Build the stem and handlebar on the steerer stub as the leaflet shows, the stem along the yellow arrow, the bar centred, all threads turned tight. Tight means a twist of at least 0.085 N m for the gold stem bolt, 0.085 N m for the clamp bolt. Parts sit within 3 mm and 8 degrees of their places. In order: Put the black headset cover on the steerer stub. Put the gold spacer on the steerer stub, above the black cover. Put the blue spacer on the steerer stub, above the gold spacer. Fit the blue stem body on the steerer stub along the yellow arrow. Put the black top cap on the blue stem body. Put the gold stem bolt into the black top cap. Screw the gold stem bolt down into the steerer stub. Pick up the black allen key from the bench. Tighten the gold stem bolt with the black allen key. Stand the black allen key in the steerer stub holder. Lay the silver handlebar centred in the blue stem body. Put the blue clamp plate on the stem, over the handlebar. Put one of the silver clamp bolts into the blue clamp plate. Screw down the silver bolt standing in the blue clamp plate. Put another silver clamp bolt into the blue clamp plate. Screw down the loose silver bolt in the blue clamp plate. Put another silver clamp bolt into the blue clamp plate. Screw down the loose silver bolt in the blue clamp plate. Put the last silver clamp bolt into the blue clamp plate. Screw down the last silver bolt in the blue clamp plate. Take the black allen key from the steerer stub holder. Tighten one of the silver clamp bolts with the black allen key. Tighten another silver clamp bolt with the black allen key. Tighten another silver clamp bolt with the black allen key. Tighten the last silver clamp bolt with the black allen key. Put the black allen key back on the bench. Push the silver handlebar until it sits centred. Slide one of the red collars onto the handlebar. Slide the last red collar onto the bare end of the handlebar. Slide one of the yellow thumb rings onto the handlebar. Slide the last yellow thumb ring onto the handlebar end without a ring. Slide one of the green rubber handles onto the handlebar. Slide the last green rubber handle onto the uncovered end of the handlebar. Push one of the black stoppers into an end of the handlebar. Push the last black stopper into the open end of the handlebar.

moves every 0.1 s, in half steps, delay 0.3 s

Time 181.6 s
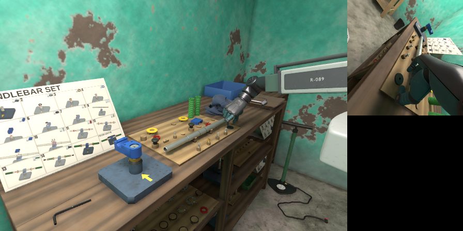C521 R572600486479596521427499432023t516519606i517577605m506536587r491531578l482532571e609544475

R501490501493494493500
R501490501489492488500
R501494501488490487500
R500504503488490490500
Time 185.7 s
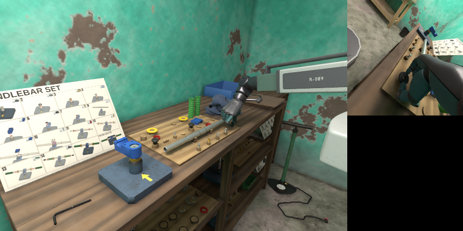C521 R572603486489599509433499426010t518526604i517569605m507532573r492529567l483531559e603546482

R501482501i500497500
R501476501t500498501i500500501m500504514r499502511l499501512
R496474498t500501502i500497501r499502512
R479472484t500503501i501496500
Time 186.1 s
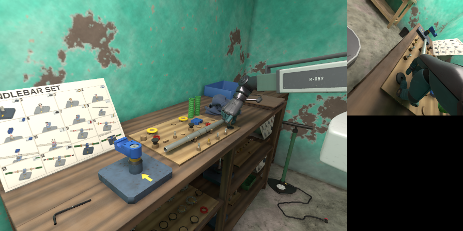C521 R572601486489599509433499426003t518530603i518565604m507532573r492529566l483531559e603544482

R479482481
Rt500504500i501495499
R499500501t500503500i500495499
Rt500503500i500495499
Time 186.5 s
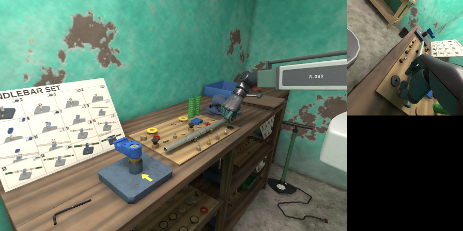C521 R570596484489599509433499426003t518531604i518563605m507536586r491531578l482532570e601540481

R501500501t500503500i501495499
Rt500503500i501496499
Rt500501500i500502500
Rt500496500i499508502
